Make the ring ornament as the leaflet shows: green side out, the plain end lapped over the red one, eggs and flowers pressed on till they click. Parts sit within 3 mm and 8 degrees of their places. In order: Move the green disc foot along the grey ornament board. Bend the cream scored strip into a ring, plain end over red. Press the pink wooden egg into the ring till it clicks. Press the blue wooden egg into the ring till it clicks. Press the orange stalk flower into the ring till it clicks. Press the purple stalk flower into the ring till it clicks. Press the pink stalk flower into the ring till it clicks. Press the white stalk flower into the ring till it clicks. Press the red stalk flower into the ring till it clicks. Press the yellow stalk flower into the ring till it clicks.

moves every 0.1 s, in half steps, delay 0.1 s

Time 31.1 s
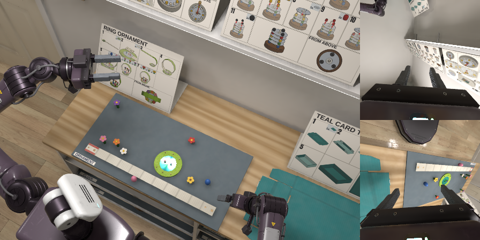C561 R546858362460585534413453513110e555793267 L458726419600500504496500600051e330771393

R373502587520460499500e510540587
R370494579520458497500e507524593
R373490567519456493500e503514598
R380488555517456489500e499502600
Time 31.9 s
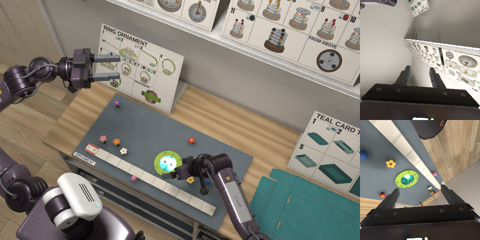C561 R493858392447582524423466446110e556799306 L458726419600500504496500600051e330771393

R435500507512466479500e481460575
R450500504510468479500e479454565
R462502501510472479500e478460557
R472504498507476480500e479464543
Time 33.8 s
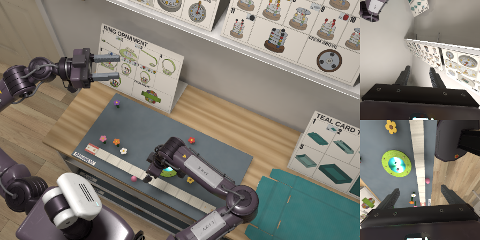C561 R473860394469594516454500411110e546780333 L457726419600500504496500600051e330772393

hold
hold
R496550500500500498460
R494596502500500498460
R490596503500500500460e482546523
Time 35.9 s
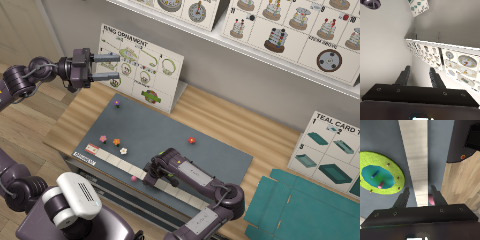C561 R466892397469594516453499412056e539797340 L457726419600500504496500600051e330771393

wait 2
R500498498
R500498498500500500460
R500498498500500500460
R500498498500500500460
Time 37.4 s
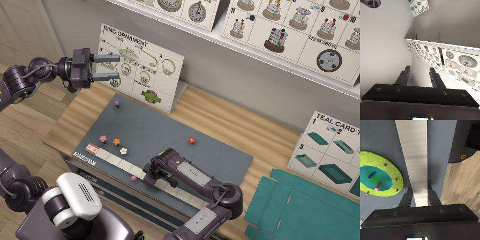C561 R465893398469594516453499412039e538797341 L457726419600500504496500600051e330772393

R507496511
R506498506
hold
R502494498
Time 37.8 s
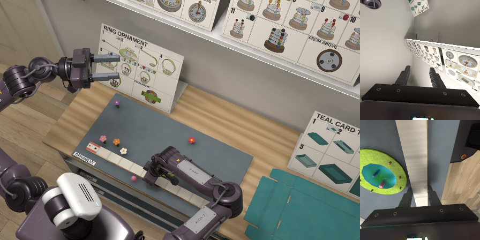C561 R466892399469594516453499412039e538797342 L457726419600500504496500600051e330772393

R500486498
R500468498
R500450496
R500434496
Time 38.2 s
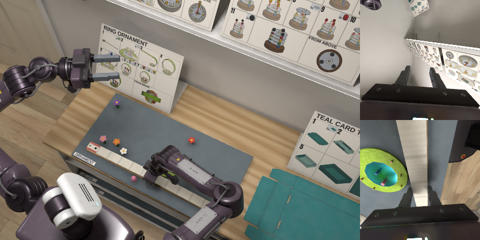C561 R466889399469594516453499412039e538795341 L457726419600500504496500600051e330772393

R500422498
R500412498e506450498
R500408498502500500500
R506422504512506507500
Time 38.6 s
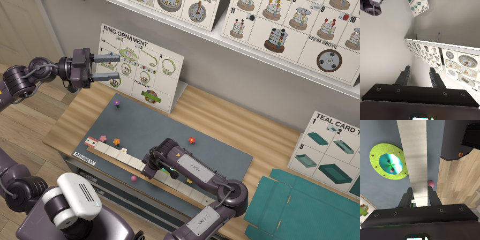C561 R466872399469594516453500412040e541787340 L457726419600500504496500600051e330772393

R513436509521512514500
R517428513529516518500
R519414515533518520500
R521404516534520523500e540496423
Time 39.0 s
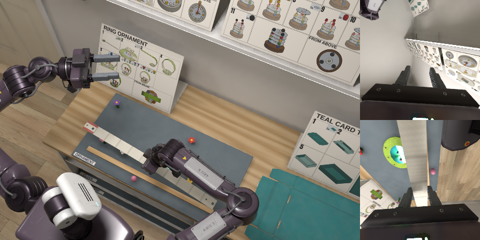C561 R468855402464588532445508417039e548783330 L457726419600500504496500600051e330771393

R521400518536522525500e536498418
R521398520540522525500e532506418
R522400522542524525500e526512422
R524400522542524527500
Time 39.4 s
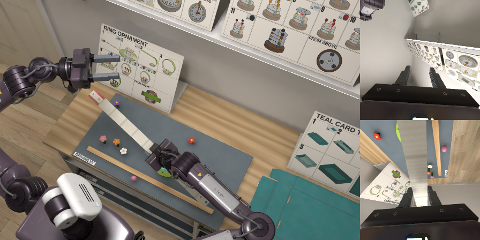C561 R473834406458568560430518430039e556783312 L457726419600500504496500600051e330771393

R524404522542524527500
R522414522544524527500
R522422522544524527500
R524432522544524527500
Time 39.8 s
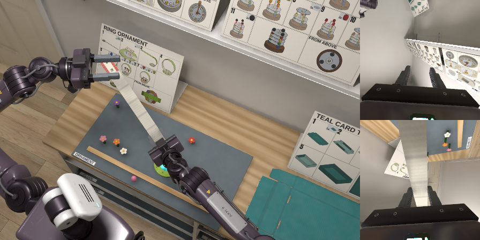C561 R478813411461536585415522451039e559787298 L458726419600500504496500600051e330771393

R524442522544524527500
R524456522542524527500e493548520
R523468520538524525500
R523484518536522523500
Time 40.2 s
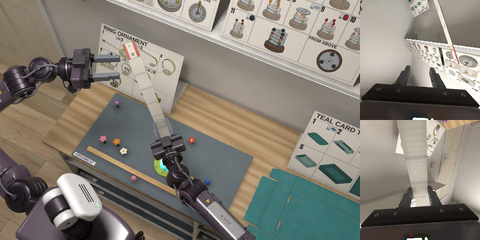C561 R483800416473500596405515474039e558796296 L458726419600500504496500600051e330771393

R521498516535520521500
R517502513531520518500
R513502511527518516500
R508502505515510509500
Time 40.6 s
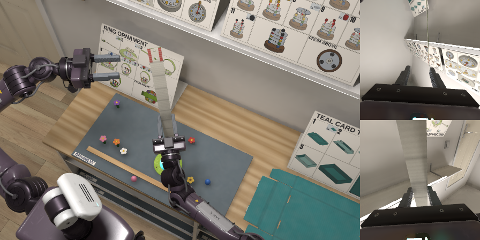C561 R488797420490472596400504491039e553810306 L458726419600500504496500600051e330771393

hold
hold
hold
L550498498
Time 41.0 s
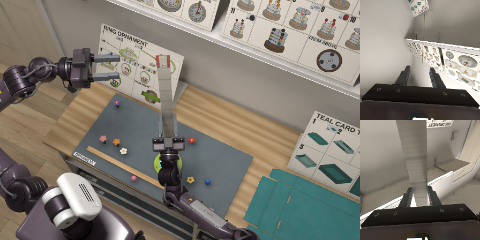C561 R489798421496466594400500496039e550814309 L457726419600500504496500600051e330772393

L598498501500500500494
L612500502
L596500501e567466539
R498498496502500500500 L570498497500500500504
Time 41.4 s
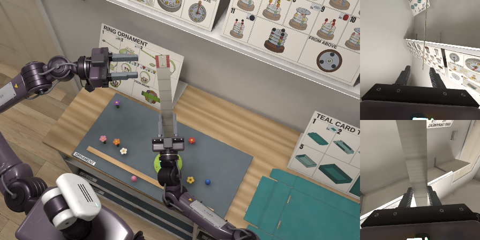C561 R489798421496466594400500496039e550814309 L474726420600500504496500600051e341766402

L548494495
L540496497
L538500499500500500460
L526500500500500500460
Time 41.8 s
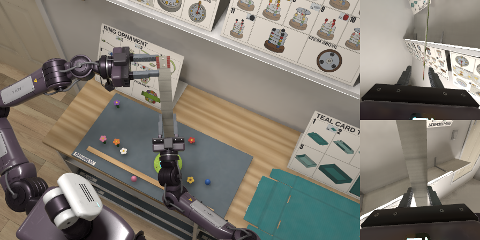C561 R489798421496465594400500496039e550814309 L487726420600500504496500600045e351761406

L510500499500498500460
hold
hold
L496496496500500500465
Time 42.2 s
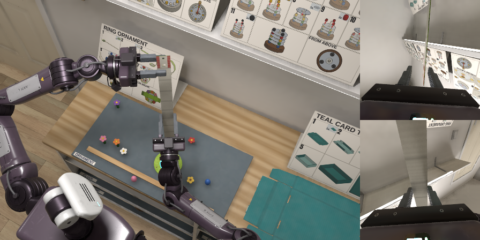C561 R489798421496465594400500496039e550814309 L491726420600500504496500600028e354760407

hold
hold
hold
hold
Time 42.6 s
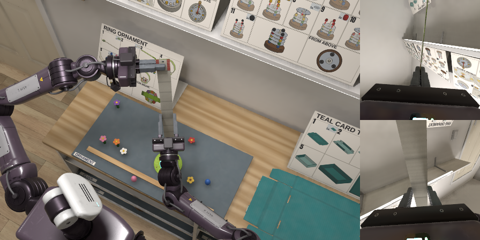C561 R489798421496465594400500496039e550814309 L491726420600500504496500600001e354760407

hold
hold
hold
R500500498500500500519
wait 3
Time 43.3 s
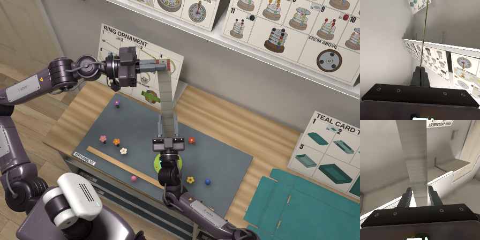C561 R489798421496465594400500496050e550814310 L491726420600500504496500600001e354760407

hold
hold
R499502486
R502506468
R507502458498492498492
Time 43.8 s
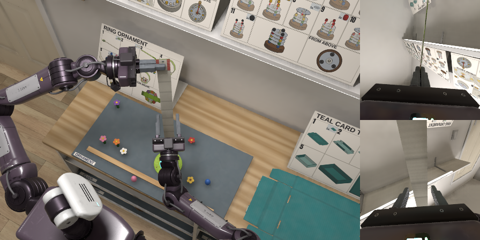C561 R489798420496465594400500496058e550815309 L491726420600500504496500600001e354760407

R513486459494476496500
R523468462488460493500 L500498494500510498500
R531452464485448491500 L502500494500528500500
R530444472483442489500 L502500498500542500500
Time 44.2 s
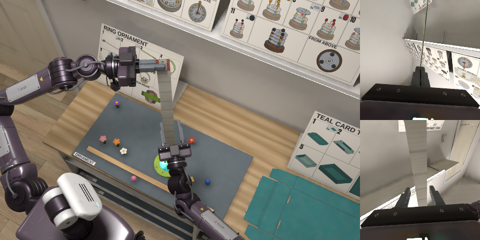C561 R492795412479470593402503479050e557803293 L490726420600500501499500600001e354761408

R525442486481438487500 L500500498500548500500
R518438503479438486500e504454502 L496502500500550500500e545504517
R507432521479438486500 L496500498500546500500
R496432530481440489494 L496500496500534498500
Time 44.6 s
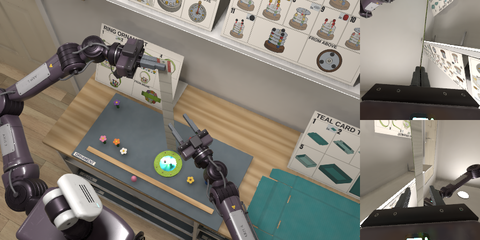C561 R498783409438485577421505438050e558788280 L491726420594500467533501594001e361763411

R490438529483444489500
R480452525487460491500
R466470522494482496504 L492496493502500500500
R456486521
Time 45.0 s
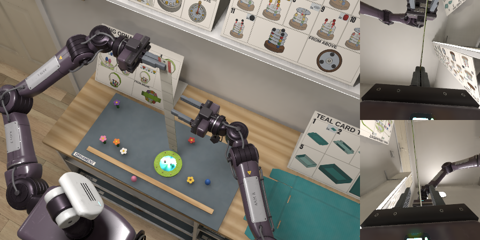C561 R496770417412500547453500412044e558781302 L491726420588500453547500588001e366763413

R456494521
R467498516500500500460
R485500507500500500460
R496500500500500500471
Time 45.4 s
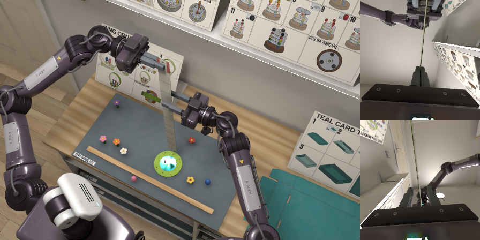C561 R488769421411500546454500411029e557781307 L491726419589500453547500589001e366763413

hold
hold
hold
L498498498
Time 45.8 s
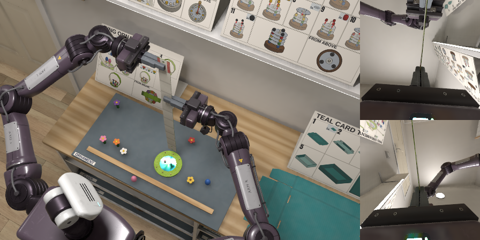C561 R488769421411500546454500411001e557781308 L491726419589500453547500589001e366763413

hold
hold
hold
hold
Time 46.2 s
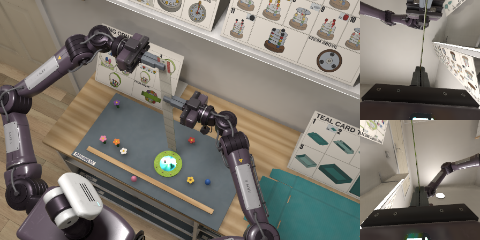C561 R488769421411500546454500411001e557781308 L491726420589500454546500589001e366763413

hold
hold
L498496496
R496500498
R496500498
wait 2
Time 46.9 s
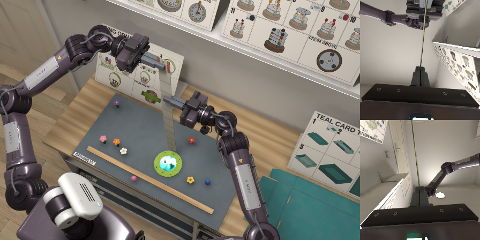C561 R488769421411500546454500411001e557781308 L491726419589501454546500589001e366763413

L493498487511500493500
L487498479525500486500
L484500473531500482500
L484500471535500481500
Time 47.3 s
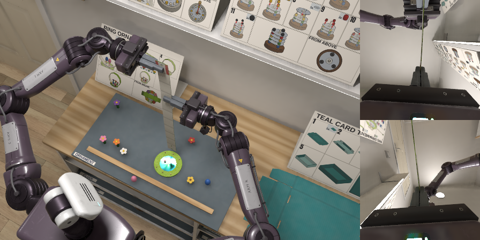C561 R488769421411500546454500411001e557781308 L489726417589501454546486588001e364763412

L484502471538500479500
L484506469540502479500
L482510469542502477500e477496490
L482512467544500475500
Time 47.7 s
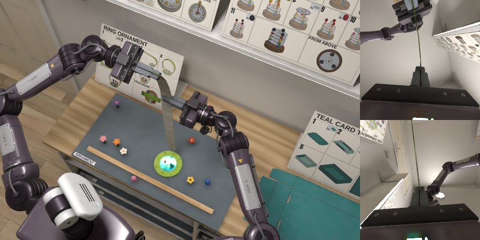C561 R488769421411500546454500411001e557781308 L486728411589500454541454579001e359763410

L482514467546500475500
L482516467548502475500
L482520469550502476500
L484524469550500474500
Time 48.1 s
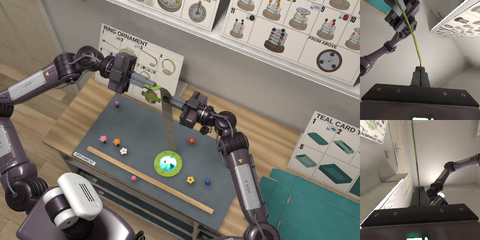C561 R488769421411500546454500411001e557781308 L482732403589500454528419552001e351763407

L486528471550500474500
L486528473552502474500
L486530475552502474500e483498489
L488534477552500474500
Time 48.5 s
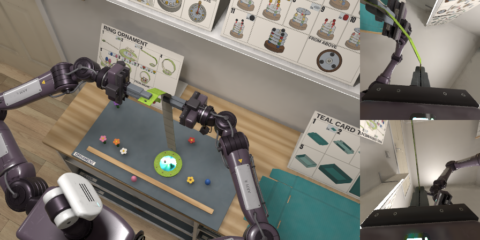C561 R488769421412500547453500412001e557781308 L479738398589500454508402516001e345764404

L489534479550500474500
L491534483550500476500
L493534485550502476500
L495534490550502476500
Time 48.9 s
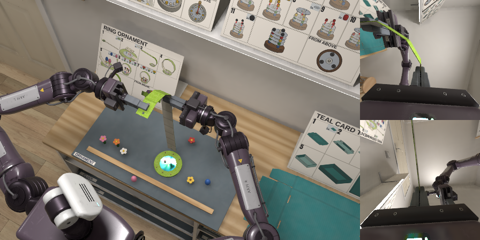C561 R488769421411500547453500411001e557781308 L477746394589500454488403478001e342766402

L497534492548500475500
L497532492546500477500
L496530494544500479500e498498498
L498528496542502479500
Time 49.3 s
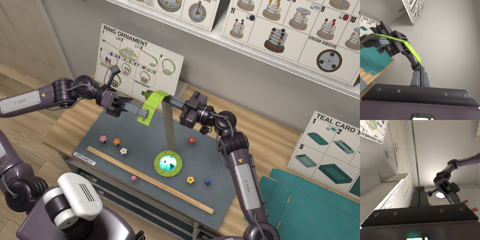C561 R488769421411500546454500411001e557781308 L477753393589500454474417450001e340768401

L500524498539502481500
L500526500537500483500
L500522500533500484500
L500518500529500486500
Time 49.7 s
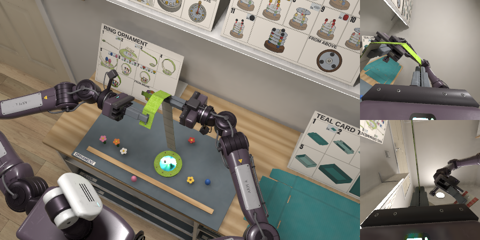C561 R488769421411500547453500411001e557781308 L477758394589500454463440429001e340768401

L500510500519500491500
hold
hold
L498500496
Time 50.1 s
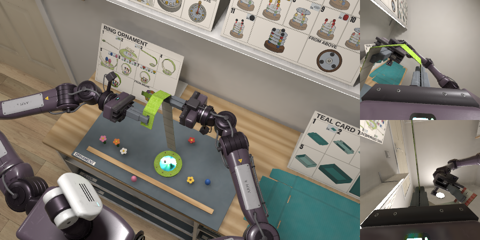C561 R488769421411500546454500411001e557781308 L477760394589499454460450423001e340768401

L498498496498500504500
L496486496481500511500
L496474494462502521500
L496464494450502528500e506490502
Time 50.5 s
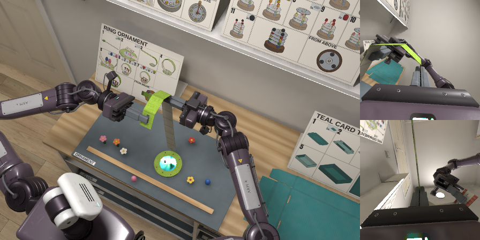C561 R488769421411500547453500411001e557781308 L477758394589499454463440429001e340769401

L498458494444500532500e508488503
L500454498439500534500e510490505
L502452504435500533540e514490507
L503454508435500533540
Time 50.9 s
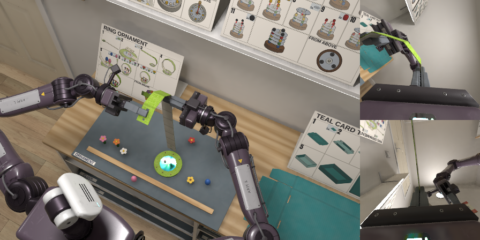C561 R488769421412500547453500412001e557781308 L477749394589500454481409464001e341767401

L505456510440500532540
L507462513446500528539
L503468512456500525500
L483482517475500514500
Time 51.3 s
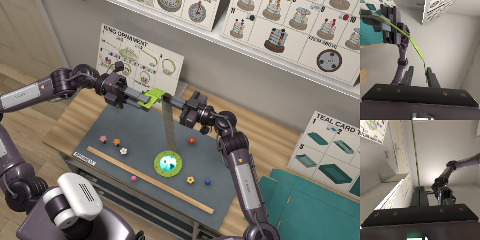C561 R488769421411500546454500411001e557781308 L478741397589500454504400507040e344765403

L463496519490500503509
L456508523494500502500
R496494498 L464520525490500505500
R500478498 L486542531469500516500e496512500
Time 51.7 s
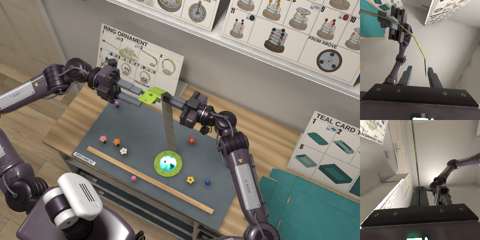C561 R487769421411500546454500411001e557781308 L471741403589500454509402518041e340769401

R502460498 L508566535448500528500
R502446498 L518578535440502532500
R500438498e497474508 L519582535440500532500
R498434496 L518582535440500532500
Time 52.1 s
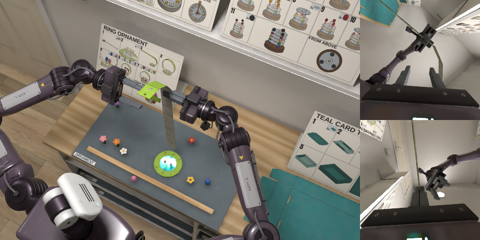C561 R488758421411500547453500411001e557777309 L474758411589500453530423557050e341773404

R496434496 L516580533440500532500
R498440496 L518582533439500534500
R500452496 L519580535439500534500
R500470498e495492512 L522576532438500532500e533524520
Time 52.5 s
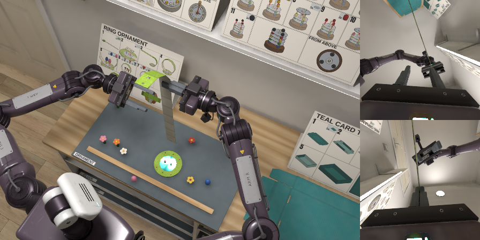C561 R488747421411500546454500411001e556773311 L477774418588500453543461581050e345778406

R500490498e498496506 L522568526442500530494
Re500498502 L529548510465500519500
L539526491485500509500
L544508479496498504505
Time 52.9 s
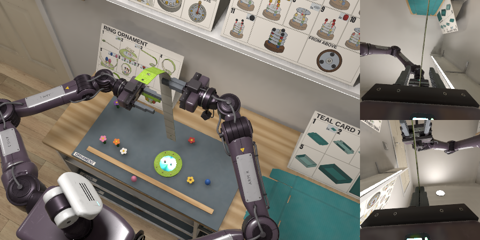C561 R488744421411500546454500411001e555772311 L483787423588500453547499588044e351783410

L542500475500498500460
L525498482502500500460
L509500493502500500460
L498498500
